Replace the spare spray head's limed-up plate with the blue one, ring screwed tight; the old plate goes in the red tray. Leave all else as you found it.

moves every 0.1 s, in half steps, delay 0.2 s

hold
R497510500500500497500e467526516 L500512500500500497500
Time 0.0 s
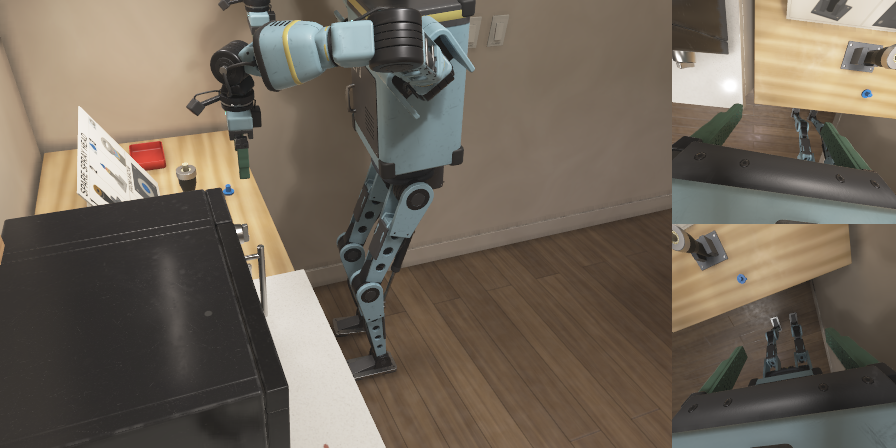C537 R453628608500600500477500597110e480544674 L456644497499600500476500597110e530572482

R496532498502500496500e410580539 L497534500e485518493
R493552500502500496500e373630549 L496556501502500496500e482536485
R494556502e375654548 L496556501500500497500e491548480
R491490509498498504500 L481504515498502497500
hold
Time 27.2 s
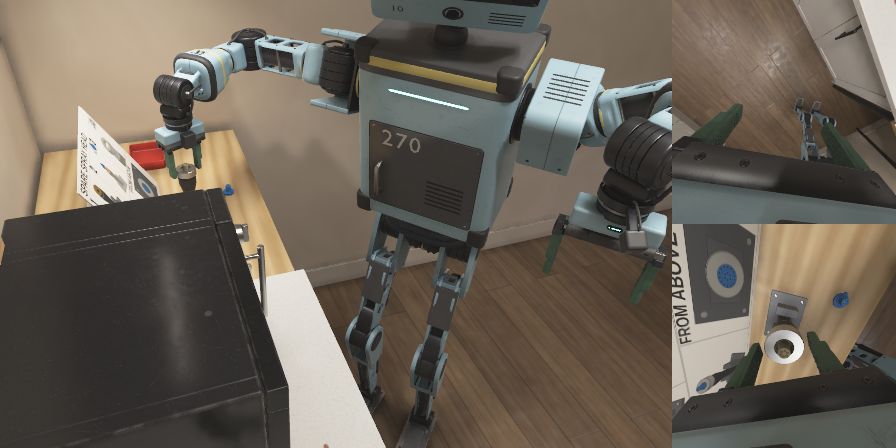C537 R411680542500600500582500558063e447622611 L599629393500600500413500549110e662569438

R500498500498608501500
R500500500500608500500e500502500
R500500500500608500500
R499500498500608500500e499506498
R502500499500608500500
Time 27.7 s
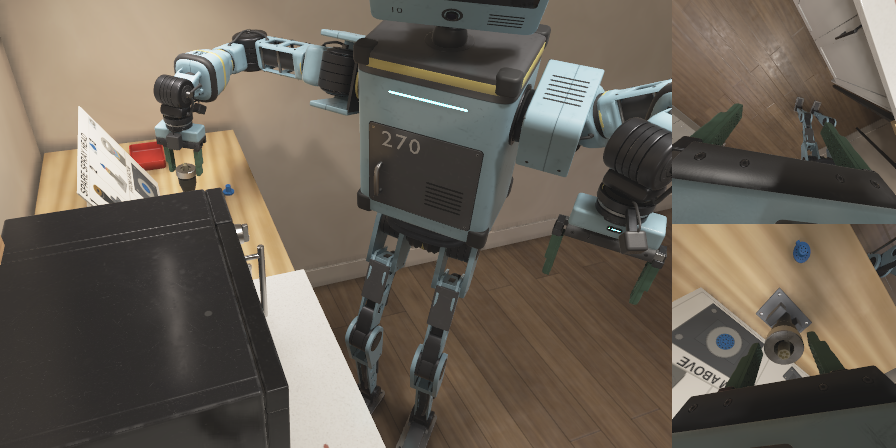C537 R411680543499600500588501452063e447622611 L599629393500600500413500549110e662570438

R500500500500608500500e501504502
R500502500500608500500
R500500500498608501500e502508499
R500500500500608500500
R500500500500600500460
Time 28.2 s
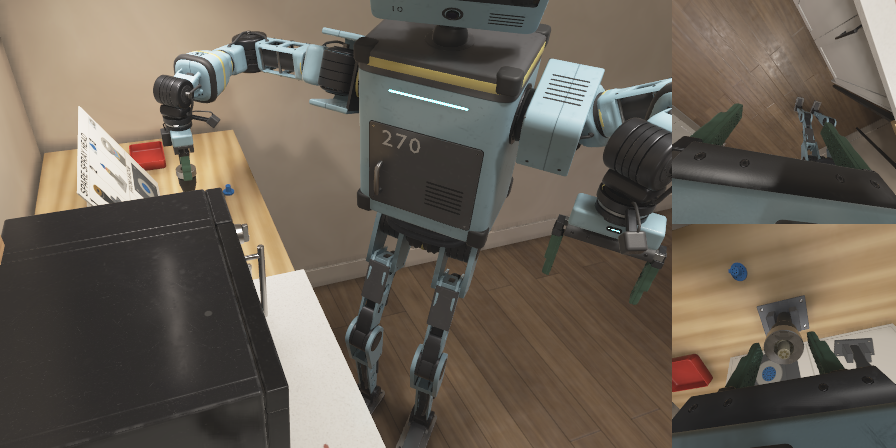C537 R411680542500600500516500401063e447624611 L599629393500600500413500549110e662569438

R500498500500560500460
R500500500500510500460
R500500500500454500490e501504502
R500500500500412500490
R500500500500394500490e500498500
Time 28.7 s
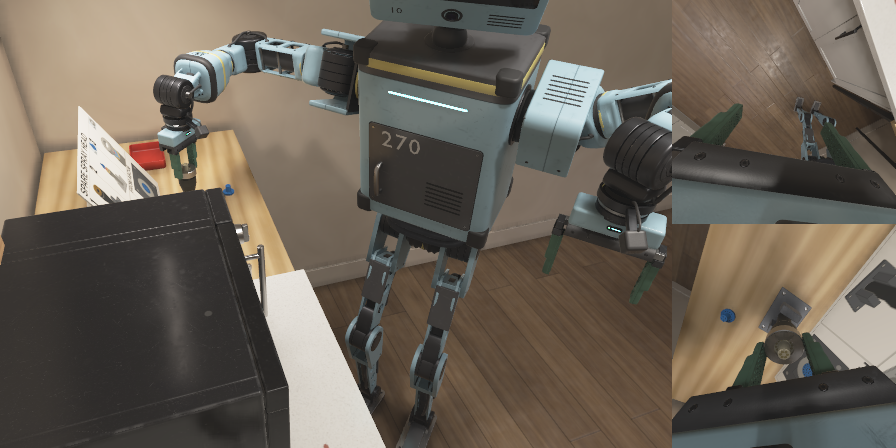C537 R411680542499600500466500406050e447624611 L599629393500600500413500549110e662570437

R500500500500392500500
R500500500500392500500e501500502
R500500500500392500500
R500500500500390500500e499498498
R500500500500390500500
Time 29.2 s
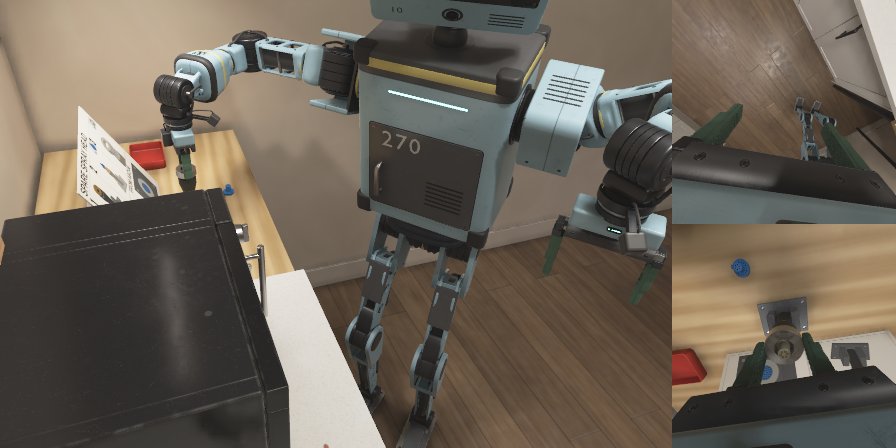C537 R411680542499600500559500420050e447623611 L599629393500600500413500549110e662569438

R500500500500392500500e500498500
R500500500500392500500
R500500500501392502500e499500498
R500500500501392502500
R500500500501392502500e500498500
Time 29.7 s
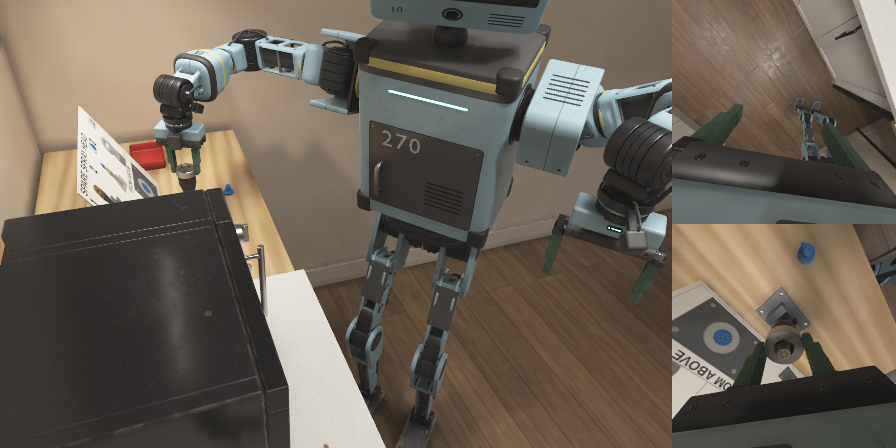C537 R411680542500600500600500508050e447622611 L599629393500600500413500549110e662569438

R500500500501392502500
R500500500500392500500e500500500
R500500500500392500500
R500500500500392500500e500500500
R500500500500392500500
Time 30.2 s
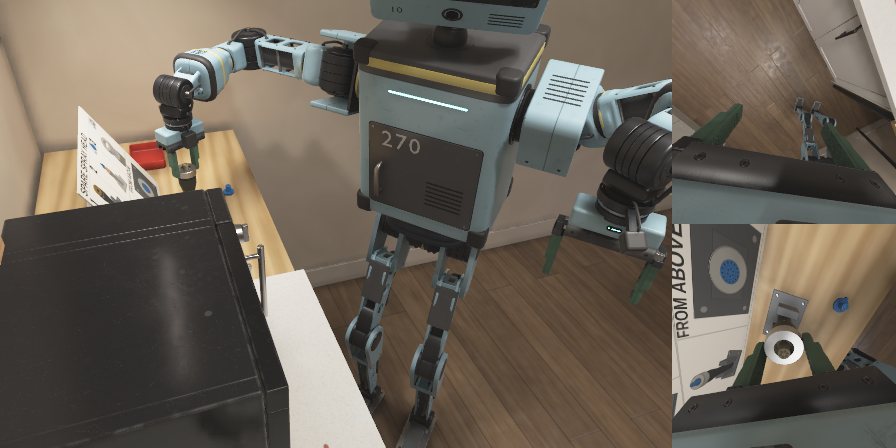C537 R411680542500600500546500589050e447621611 L599629393500600500413500549110e662570437

R500498500500392500500e500500500
R500496500500392500500
R500494500500392500500e500500500
R500494500500398500500
R500494500500436500500
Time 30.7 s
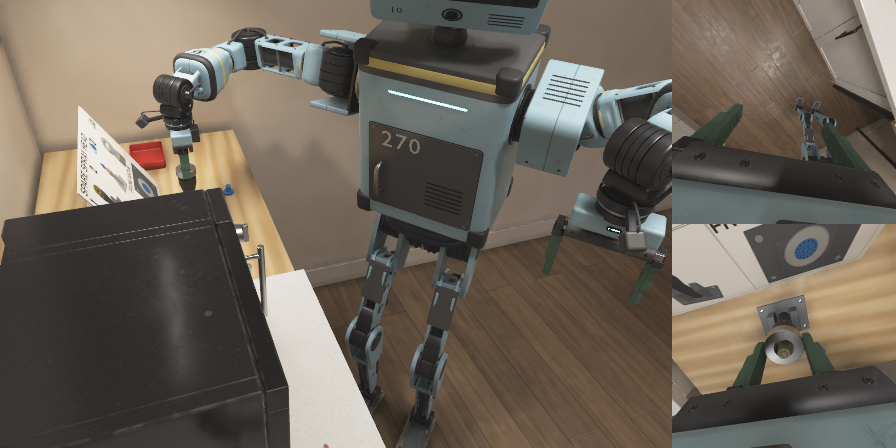C537 R411680542500600500449500586050e447621611 L599629393500600500413500549110e662570438

hold
R500500500500496500500
hold
hold
R503466500
